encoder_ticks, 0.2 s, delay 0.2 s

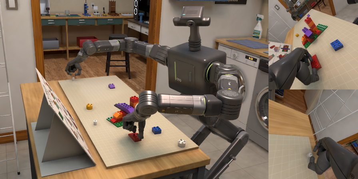R joints 131 89 -120 90 -119 68 -125, 465 -636 43, 0 0 -100, 66 -75 0, 9, tips 18 30 106, 18 64 108, 6 43 74, -10 40 66, -21 39 59. L joints 97 44 -86 77 122 -76 -69, 547 184 32, 1 0 -100, 14 99 0, 14, tips 17 -26 107, 17 -68 108, 6 -43 74, -10 -41 66, -22 -39 59. Torso joints 179. Base. Camera 1183 1042 642, -55 -76 -35, -82 57 4
3544,3066,679,3076,691,2823,625,9,18,30,106,18,64,108,6,43,74,-10,40,66,-21,39,59,3153,2543,1067,2919,3433,1179,1263,14,17,-26,107,17,-68,108,6,-43,74,-10,-41,66,-22,-39,59,179,0,0,2048

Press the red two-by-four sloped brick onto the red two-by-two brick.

3544,3065,679,3075,691,2823,625,9,18,30,107,18,64,108,6,43,73,-10,40,65,-20,39,59,3145,2543,1067,2917,3430,1184,1258,8,17,-30,106,18,-62,107,6,-43,74,-10,-41,66,-21,-39,59,179,0,0,2048
